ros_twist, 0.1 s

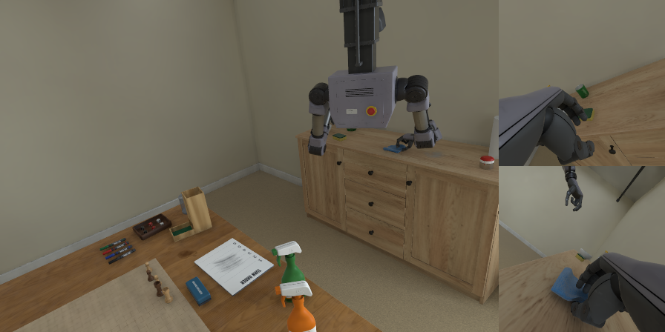R 564 -131 874, 19 49 -85, 32 79 52, 25, tips 15 28 124, 22 68 125, 5 68 125, -11 40 66, -27 38 59. L 490 280 1087, 20 -10 -98, -98 1 -20, 35, tips 15 -22 124, 23 -72 125, 5 -72 125, -11 -40 66, -27 -38 59. Base. Camera -1592 -294 1737, 78 49 -39, 47 -87 -16

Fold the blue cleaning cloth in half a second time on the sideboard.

right_twist: {linear: {x: 0.000, y: -0.026, z: 0.048}, angular: {x: -0.16, y: 0.09, z: 0.00}}
right_gripper: {position: 0.031}
right_thumb: {thumb_x: 0.001, thumb_y: -0.037, thumb_z: 0.004}
right_index: {index_x: 0.004, index_y: 0.030, index_z: -0.005}
right_middle: {middle_x: 0.000, middle_y: 0.021, middle_z: -0.001}
right_ring: {ring_x: 0.000, ring_y: 0.000, ring_z: 0.000}
right_little: {little_x: 0.000, little_y: 0.000, little_z: 0.000}
left_twist: {linear: {x: 0.000, y: 0.000, z: 0.000}, angular: {x: 0.00, y: 0.00, z: 0.00}}
left_gripper: {position: 0.035}
left_thumb: {thumb_x: 0.000, thumb_y: 0.000, thumb_z: 0.000}
left_index: {index_x: 0.000, index_y: 0.000, index_z: 0.000}
left_middle: {middle_x: 0.000, middle_y: 0.000, middle_z: 0.000}
left_ring: {ring_x: 0.000, ring_y: 0.000, ring_z: 0.000}
left_little: {little_x: 0.000, little_y: 0.000, little_z: 0.000}
cmd_vel: {linear: {x: 0.000, y: 0.000}, angular: {z: 0.00}}
